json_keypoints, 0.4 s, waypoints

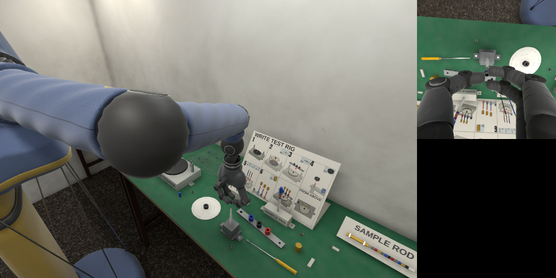R 603 -571 978, -1 -1 -100, -15 99 0, 3, tips 0 -14 158, 15 12 160, -15 10 160. Base. Camera 183 -1046 1653, 48 70 -52, 80 -59 -5
{"arm": {"points": [603.6, -569.9, 1097.9, 604.6, -581.8, 977.9, 601.3, -559.4, 977.8], "thumb": [0.0, -14.3, 158.4], "index": [15.2, 11.6, 160.0], "middle": [-15.2, 9.9, 159.6]}, "base": [0.0, 0.0, 0.000]}

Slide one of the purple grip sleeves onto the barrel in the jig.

{"arm": {"points": [603.5, -569.5, 1092.4, 604.6, -580.8, 972.4, 601.4, -559.3, 972.3], "thumb": [0.0, -13.8, 158.2], "index": [15.2, 11.3, 159.8], "middle": [-15.2, 9.8, 159.6]}}
